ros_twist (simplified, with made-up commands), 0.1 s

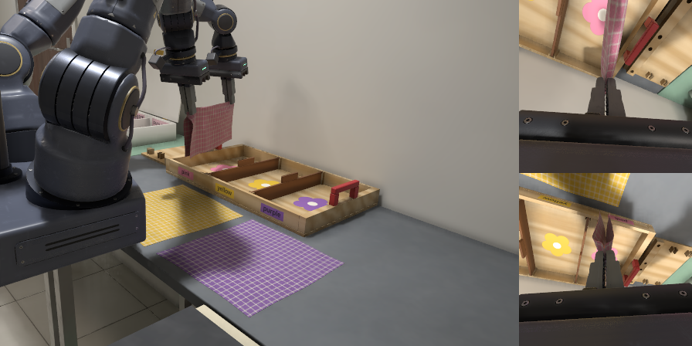R 430 59 991, 25 6 -97, -36 93 -3, 2. L 626 133 991, 24 7 -97, -36 93 -3, 2. Base. Camera -217 -819 1192, 68 66 -31, 71 -70 6

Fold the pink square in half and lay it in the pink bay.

right_twist: {linear: {x: 0.116, y: -0.019, z: -0.053}, angular: {x: 0.11, y: -0.06, z: -0.71}}
right_gripper: {position: 0.000}
left_twist: {linear: {x: 0.151, y: -0.160, z: -0.057}, angular: {x: 0.06, y: -0.04, z: -0.68}}
left_gripper: {position: 0.000}
cmd_vel: {linear: {x: 0.000, y: 0.000}, angular: {z: 0.00}}
